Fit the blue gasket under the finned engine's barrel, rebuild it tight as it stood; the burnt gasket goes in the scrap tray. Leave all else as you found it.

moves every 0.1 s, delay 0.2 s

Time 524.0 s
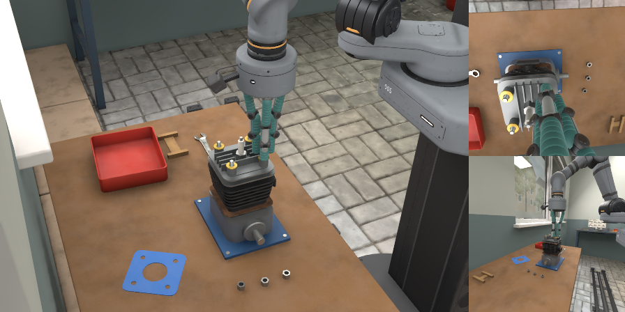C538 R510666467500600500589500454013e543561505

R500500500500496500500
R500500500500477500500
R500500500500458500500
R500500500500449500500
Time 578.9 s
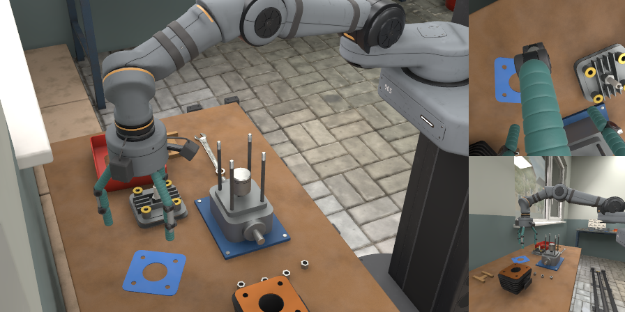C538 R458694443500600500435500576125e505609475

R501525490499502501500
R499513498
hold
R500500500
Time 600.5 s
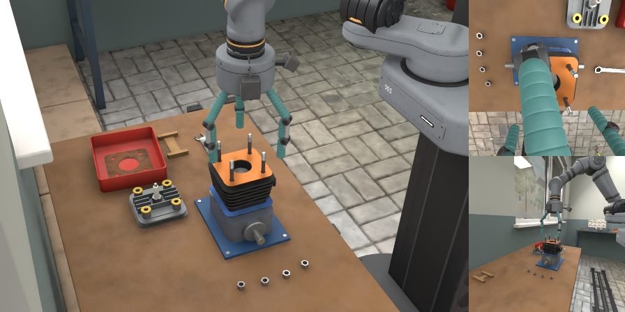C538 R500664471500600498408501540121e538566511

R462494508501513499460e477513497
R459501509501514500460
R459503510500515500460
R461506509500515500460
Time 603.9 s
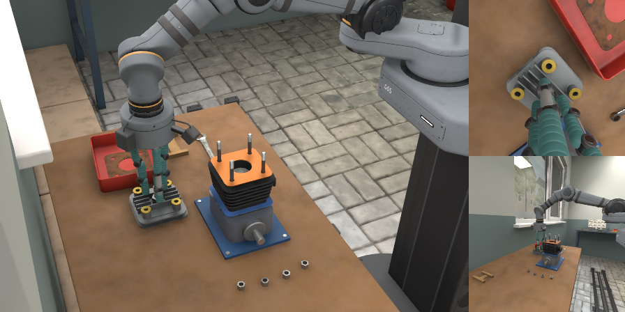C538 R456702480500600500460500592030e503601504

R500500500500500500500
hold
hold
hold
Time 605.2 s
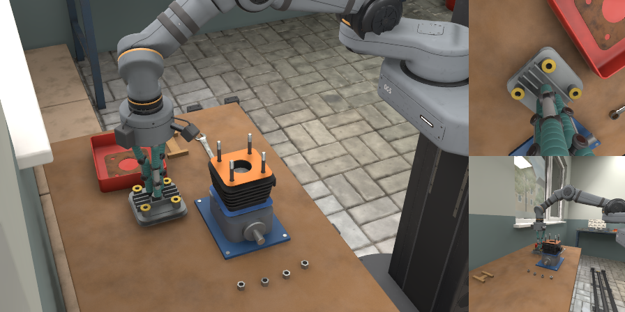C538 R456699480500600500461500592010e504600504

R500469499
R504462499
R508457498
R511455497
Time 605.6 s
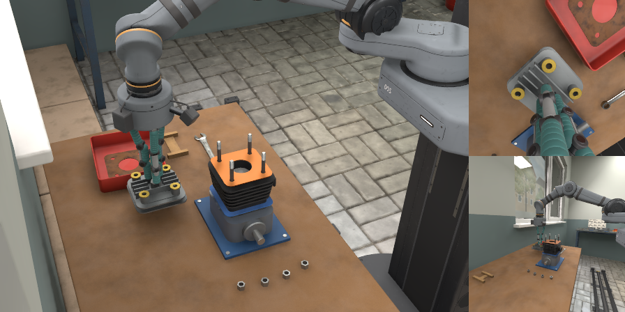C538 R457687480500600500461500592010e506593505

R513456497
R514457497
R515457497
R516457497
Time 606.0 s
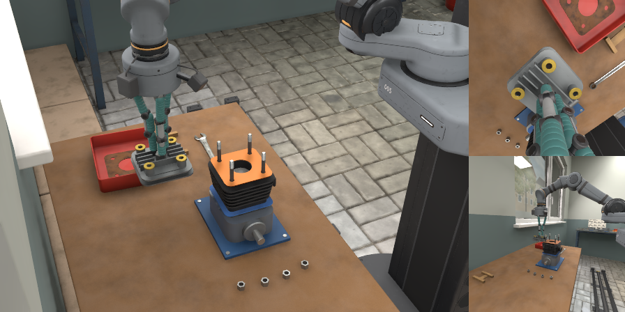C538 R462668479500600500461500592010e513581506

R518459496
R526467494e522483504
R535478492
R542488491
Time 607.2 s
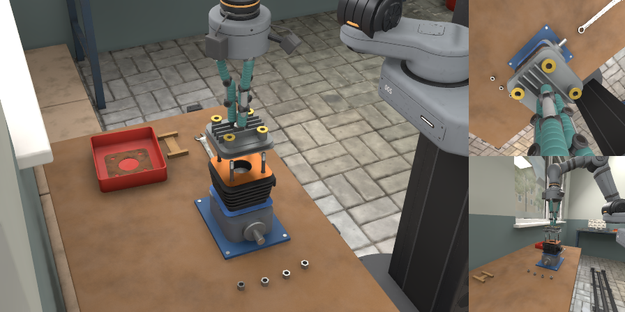C538 R500651472500600500461500592010e541563512

hold
R500500500
R500503500
R501504500500499500500
R501504501
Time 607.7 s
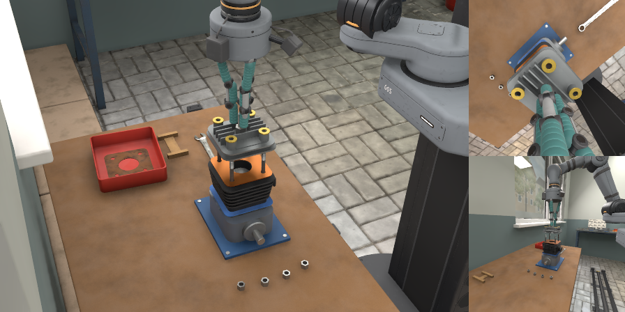C538 R500652471500600500461500592010e541563511

R501504501
R501504500
R500503500
R500503500
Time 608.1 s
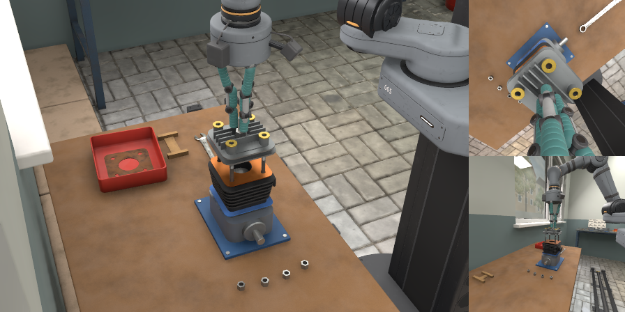C538 R500654472500600500460500592010e540563511

hold
hold
hold
R500504500
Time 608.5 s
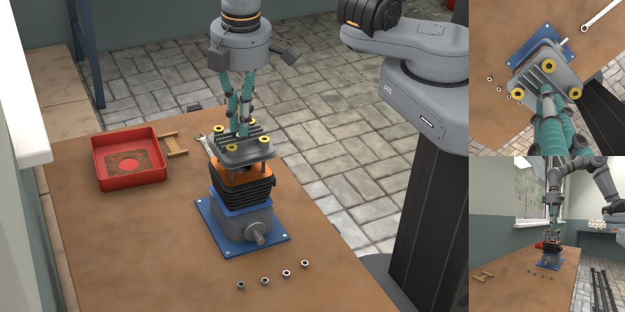C538 R500656471500600500460500592010e540564511

R500509500
R501511500
R501510500
R501509500
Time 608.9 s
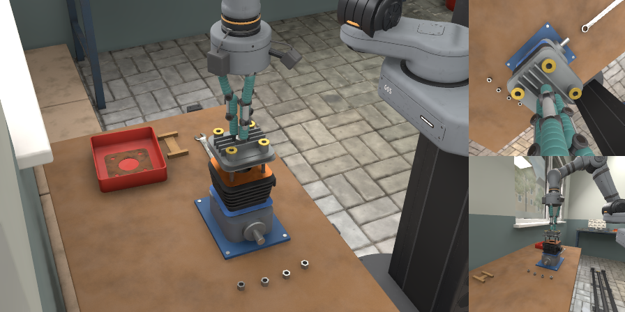C538 R500659471500600500460500592010e539564510

R500508501
R500507501
R500505500
R500505500
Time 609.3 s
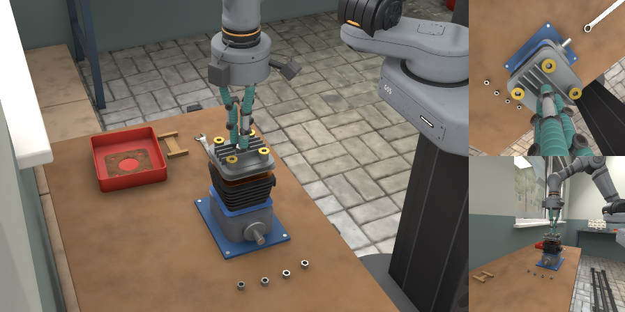C538 R500664471500600500460500592010e538565510

R501505500
hold
hold
R500501501500500500516
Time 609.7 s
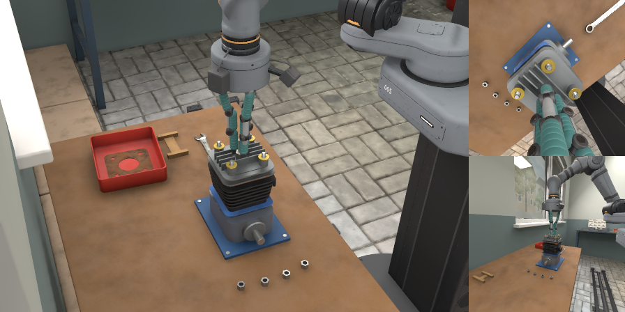C538 R500666471500600500460500592010e537566509

hold
hold
hold
hold
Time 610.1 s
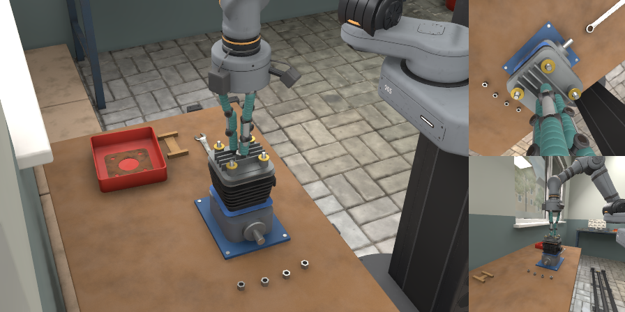C538 R500666472500600500460500592020e537566509

hold
R500499500
R500494500
R500489500
R500484499
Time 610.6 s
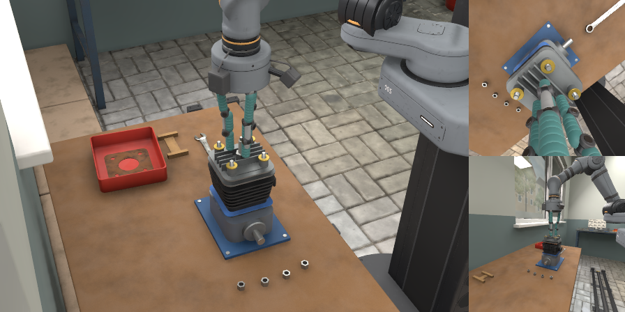C538 R500666472500600500460500592026e538566509

R501480497
R504480485500502500500
R507483471500504500500
R510496458501505500500
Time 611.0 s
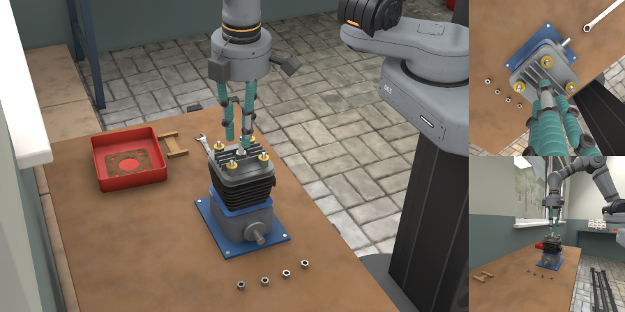C538 R500658471500600499461500592026e540564509

R511512452501506500500e495513466
R511525453500506500500e494517466
R511533459500506500500e494520466
R509541468499506500500e494520471
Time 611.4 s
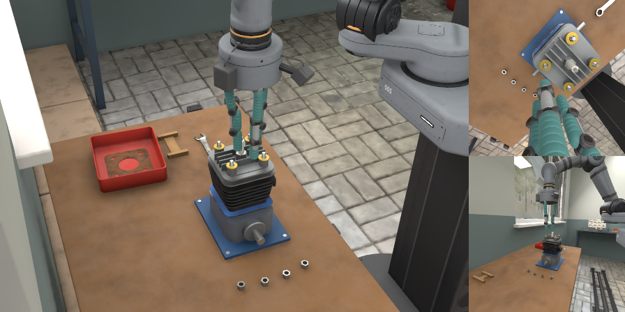C538 R505659452500600501468500595026e538569495

R506548475499506501500
R505551478499506501500
R505551479499506501500
R505550480498506500500
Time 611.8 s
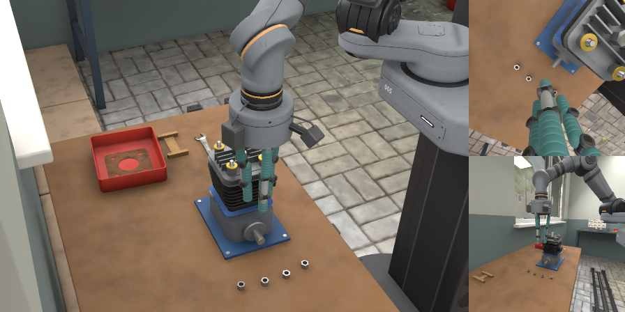C538 R509678439500600501477499597026e535579482

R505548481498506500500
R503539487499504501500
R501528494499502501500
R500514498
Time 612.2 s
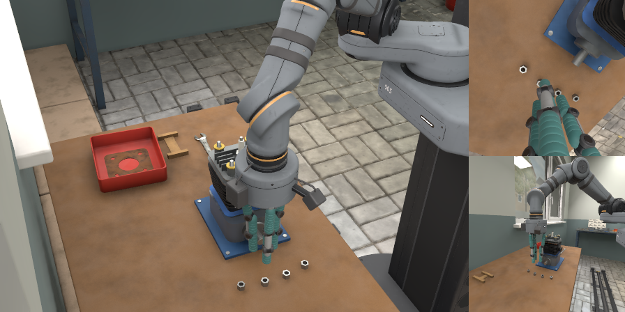C538 R511699430501600501486499599026e533591471

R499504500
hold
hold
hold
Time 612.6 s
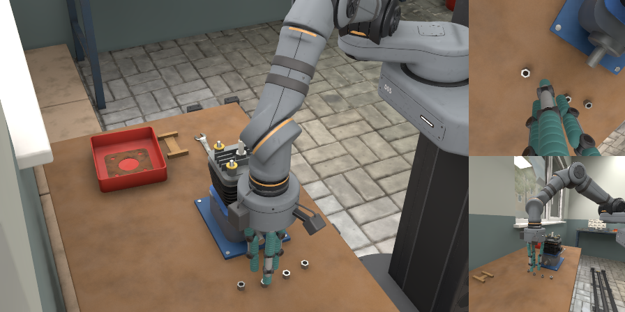C538 R511704429500600500487500599026e532593470

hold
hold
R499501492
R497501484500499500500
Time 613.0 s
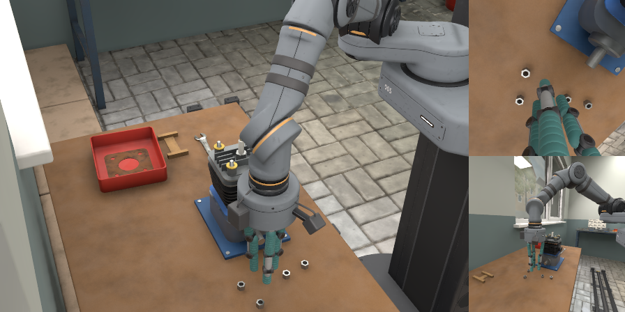C538 R511704429500600500487500599026e532593470

R496502479500498500500
R496503477500498500500
R496502480
R497501485500499500500
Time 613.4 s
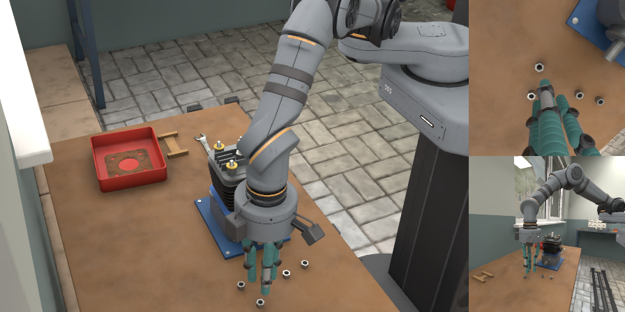C538 R510705421500600500485500599026e531597464

R498500491
hold
hold
hold
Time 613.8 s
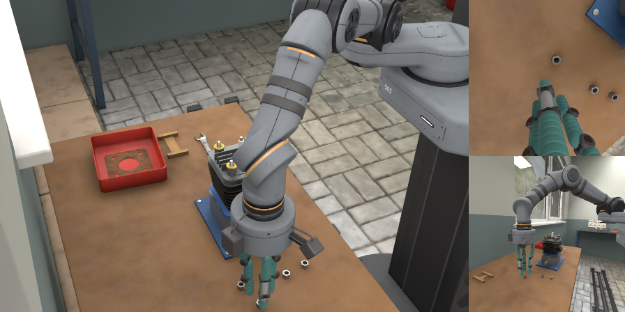C538 R509705417501600500484500599026e531599461

R500506500
R500513500
R500515500
R500512500
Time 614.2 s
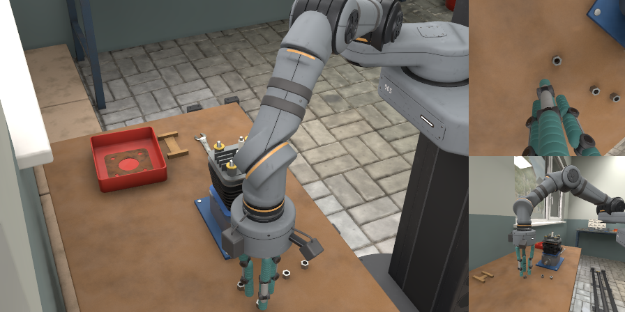C538 R509708417500600500484500599026e531601460

R500506500
hold
R500500500
R500500500500500500474
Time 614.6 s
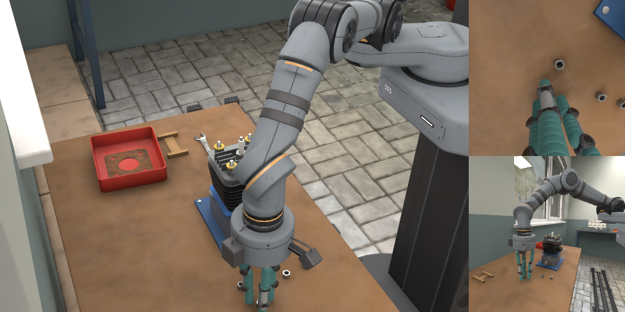C538 R509711417500600500484500599026e530603459

hold
hold
hold
hold
hold
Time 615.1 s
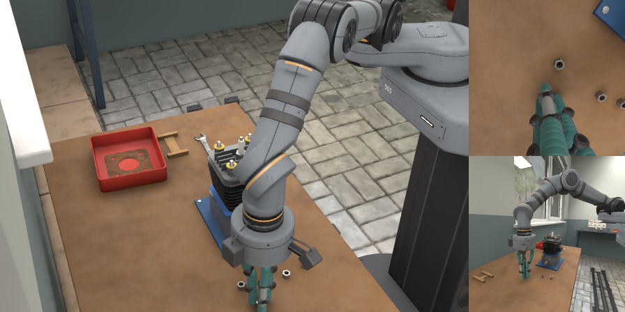C538 R509711417500600500484500599013e530603459

hold
hold
R500489500
R500476502500497500500e504486511
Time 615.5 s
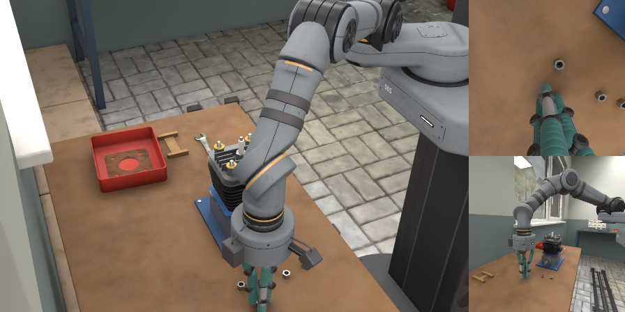C538 R509711417500600500484500599012e530603459

R499463512500485500500
R499457522500472500500
R499455529500464499500
R499455531501460499500
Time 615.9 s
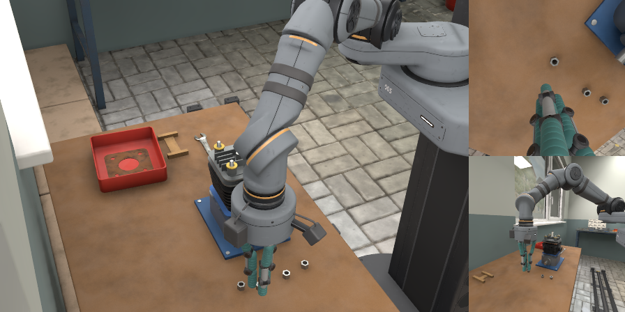C538 R508697422499600499463501593012e532592467

R498454531502459499500
R498454531502459499500
R498455532501460499500
R498456533501460499500
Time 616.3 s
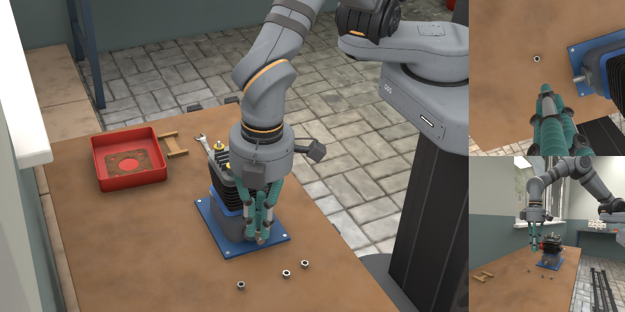C538 R507677435500600499416500555012e535577482

R498460537501459500500
R498466542502459500500
R498474548502459499500
R497482552501459499500
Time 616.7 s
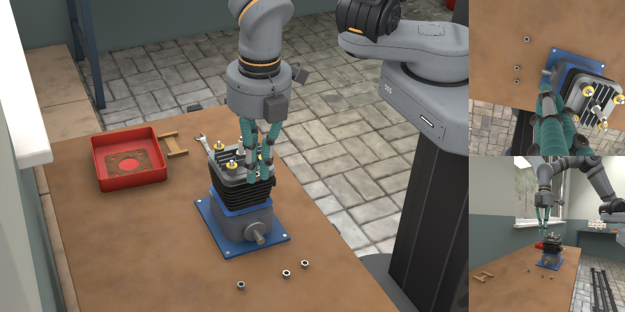C538 R506659451499600499400499496012e540566497

R496490554501459499500
R497498553501460500500
R498512543501468500500
R499523530501478499500
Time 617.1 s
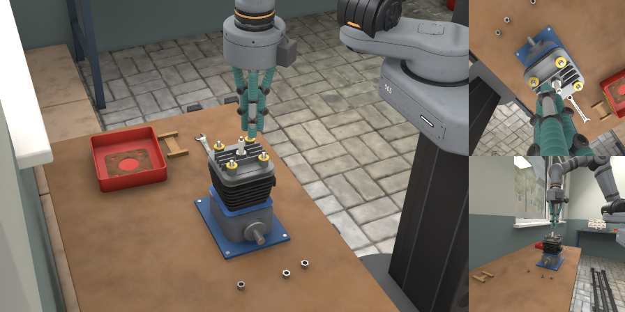C538 R505654474500600499421499439012e544561514

R498523515501489499500
R499518504501497500500
R500513500
R501509500
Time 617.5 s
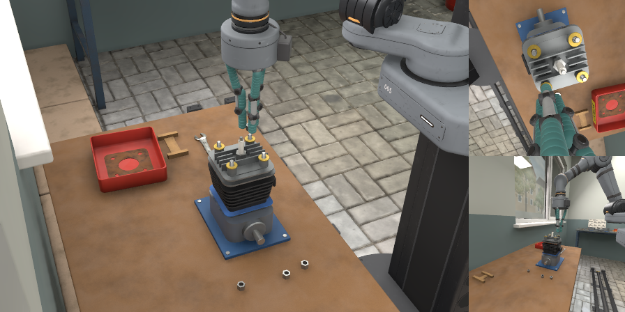C538 R504663482501600500435501424012e542562517

hold
R500501501
hold
hold
R500501501500521500500
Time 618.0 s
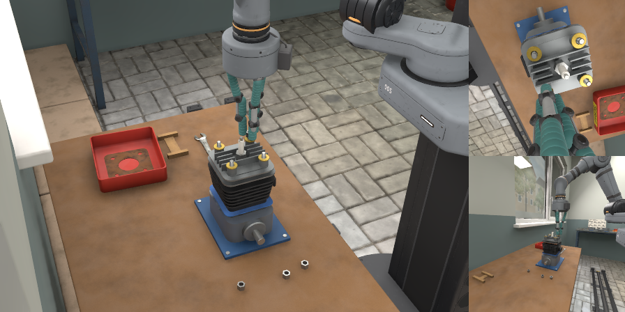C538 R504665482500600500435500424012e542562517

R500501501500542500500e500503502
R500501501500550500500
R500501501500551500500
R500501501500551500500
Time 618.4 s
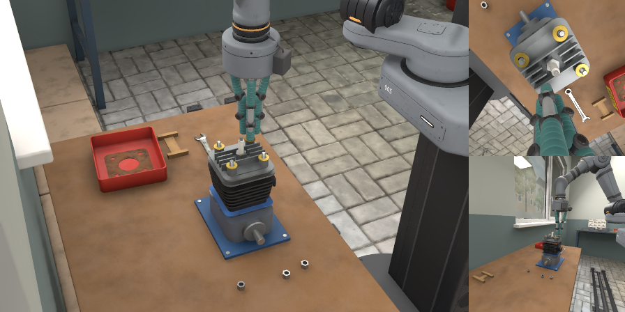C538 R504665482500600500406500465012e542563517

R500501501500551500500
R500501501501551500500
R500501501501551500500
R500501501500551500500
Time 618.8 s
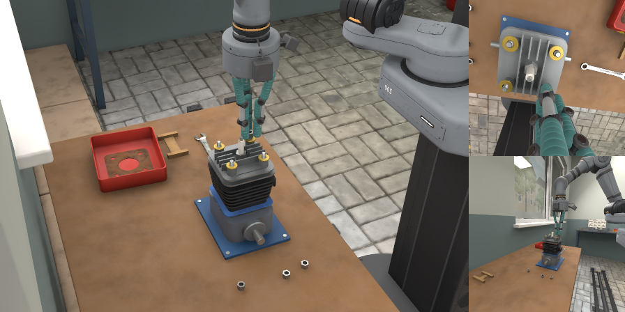C538 R504665482500600500408500540012e542563517

R500501501500551500500
R500501501500551500500
R500501501500550500500e500502503
R500501501501550500500
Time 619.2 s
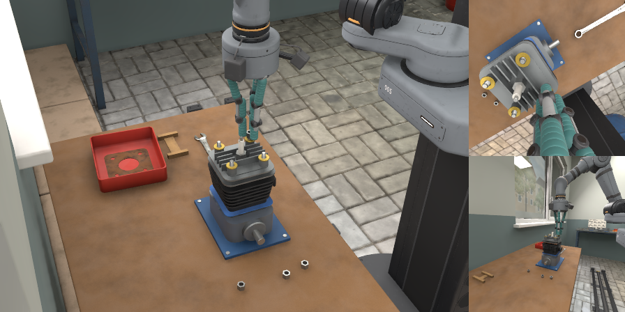C538 R504665482500600500462501592012e542562517

R500501501500551500500
R500501501500551500500
R500501501501551500500
R500501501501551500500
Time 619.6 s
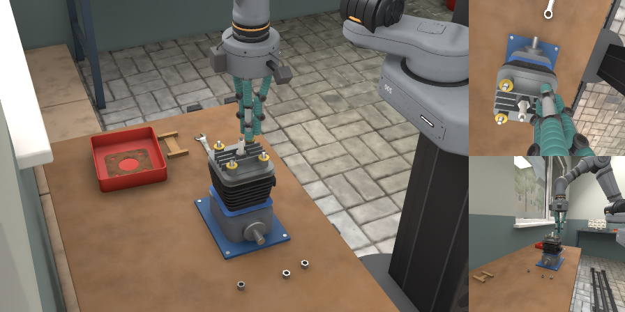C538 R504665482500600499536501593012e542562517

R500501501501550500500
R500501501501550500500
R500500501501550500500
R500500501500550500500
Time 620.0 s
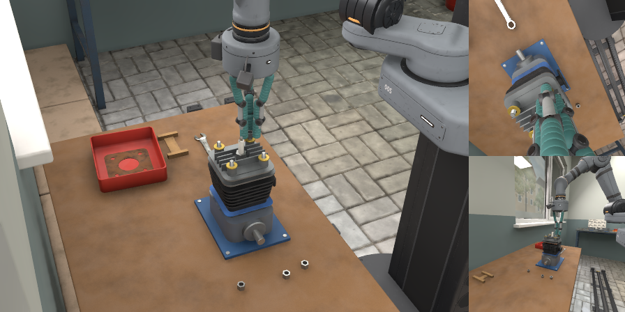C538 R504665482500600500591500542012e542562516

R500500501500551501500
R500500501501551500500e500502501
R500500501501546500500
R500500501500529500500
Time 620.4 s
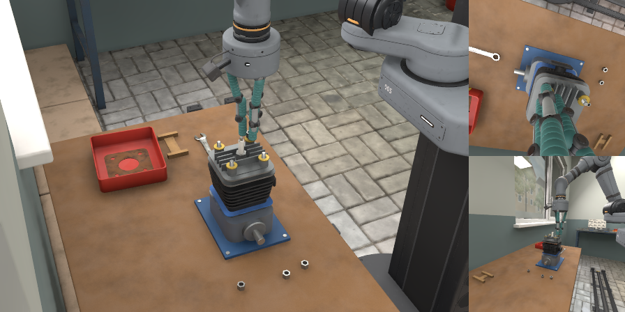C538 R504666482500600500594500467012e542562516

hold
hold
hold
R500500501500500500510
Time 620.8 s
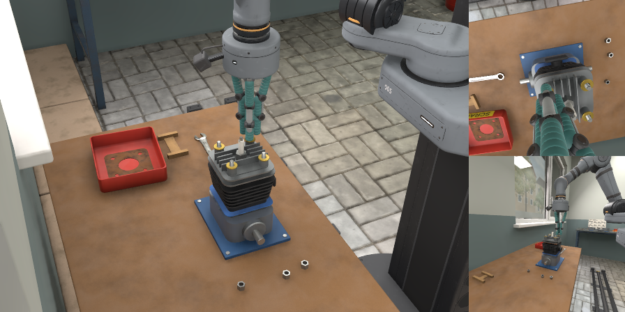C538 R504666482500600500583500444012e542562517

R500500501500500500509
hold
hold
R500500499500487500500
R500500499500466500500
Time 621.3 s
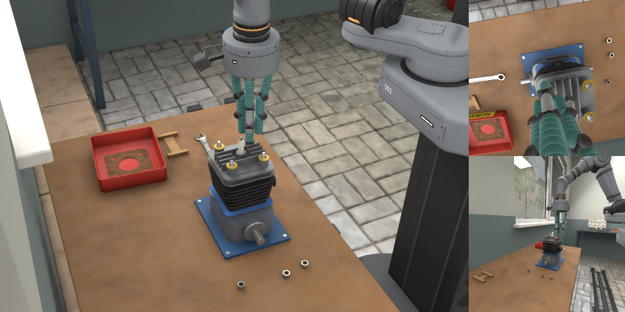C538 R504666482500600500582500443021e542562517

R500500499500452500500
R500500500500448500500
R500500500500447500500
R500500500500447500500
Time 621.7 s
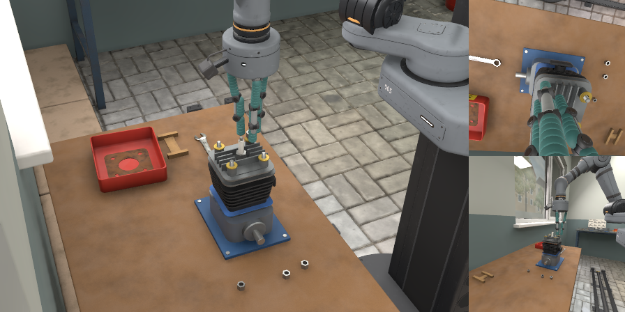C538 R504666482500600500600500494021e542562516

R500500500500447500500
R500500500500447499500
R500500500500447499500
R499500500500447500500
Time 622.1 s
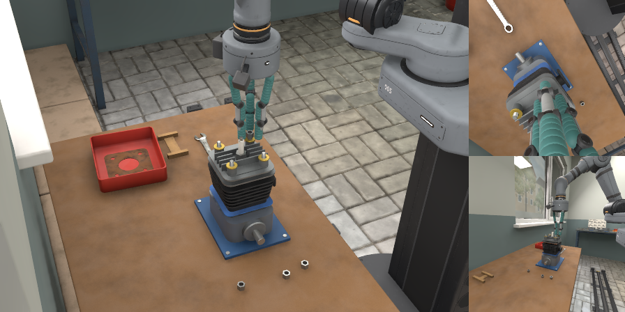C538 R504666482500600500574500568021e542562516

R500500500499447500500
R500500500500447499500
R500500500500448500500
R500500499500448500500
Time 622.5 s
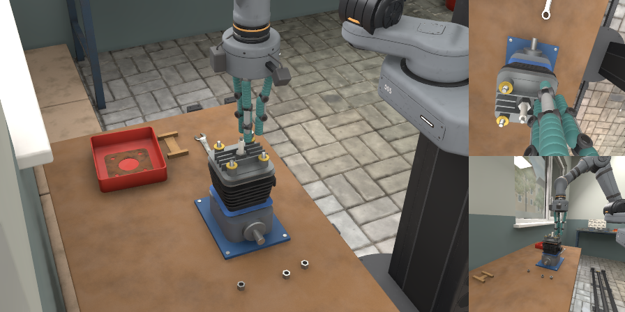C538 R504666482500600500502500600021e542562516

R500500500500447499500
R500500500500447499500
R500500500500447500500
R500500500500447500500e501503503
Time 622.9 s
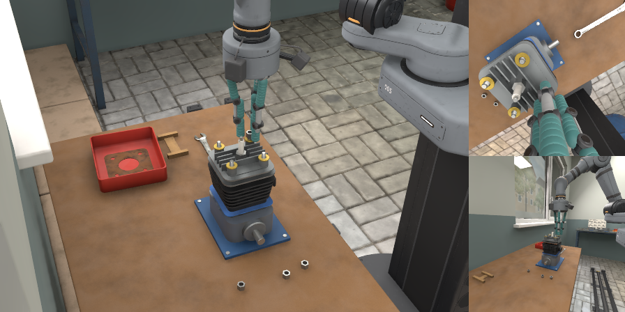C538 R504666482500600500429500571021e542562516

R500500500500447500500
R500500501500447499500
R500500500500447499500
R500501500500448500500
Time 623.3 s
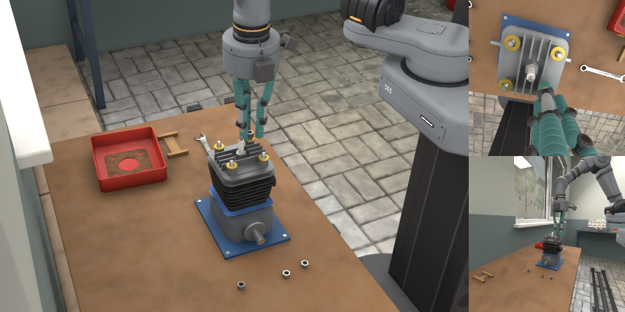C538 R504666482500600500400500498021e542563517

R500500500500448500500
R500500500500447500500
R500500500500447500500
R500500500500447500500
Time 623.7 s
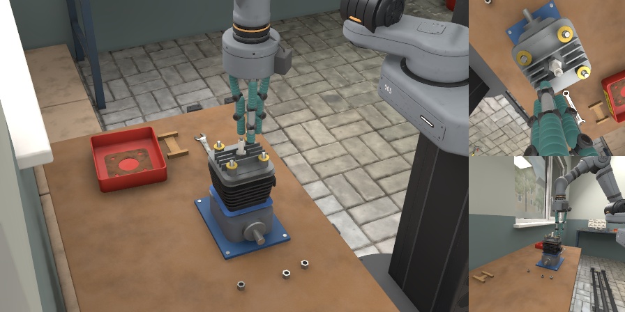C538 R504666482500600500432500427021e542563517

R500500500500459500500
R500500500500481500500
hold
hold
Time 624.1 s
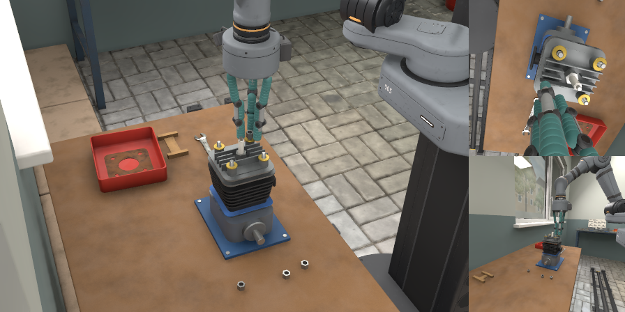C538 R504666482500600500492500400021e542563517

R500500500500500500479
hold
hold
hold
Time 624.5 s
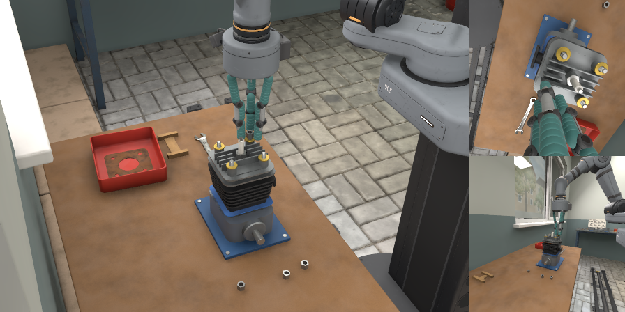C538 R504666482500600500493500400018e542563517

hold
hold
R500500501500512500500
R500500501500534500500
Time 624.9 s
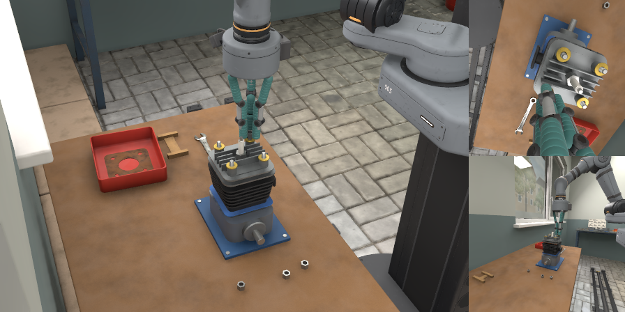C538 R504666482500600500493500400012e542563517

R500500501500548500500
R500500500500552500500
R500500500500553500500e499503501
R500500501500553500500
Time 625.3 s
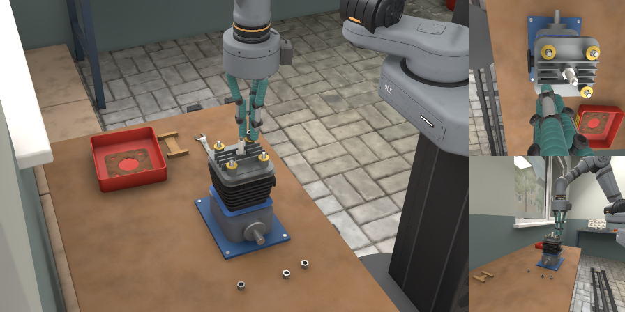C538 R504666482500600500443500418012e542562517

R500500501500553500500
R500500501500553500500
R500500501500553500500
R500500501500553500500
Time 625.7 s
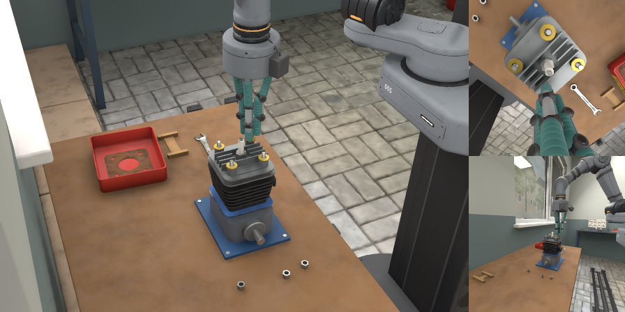C538 R504666482500600500401500484012e542563517

R500500501500553500500
R500500501500553500500
R500500501500553500500
R500500501500552500500
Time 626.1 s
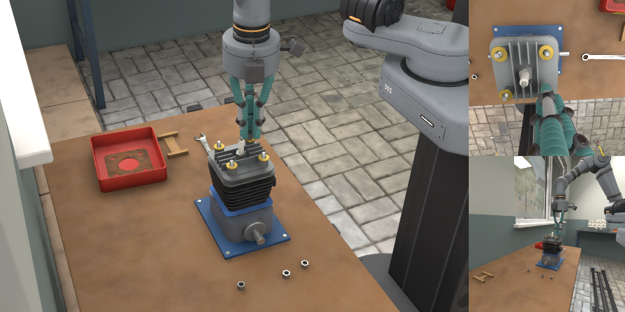C538 R504666482500600500420500560012e542562517

R500500501501552500500
R500500501501553500500e500503501
R500500501500553500500
R500500501500553500500
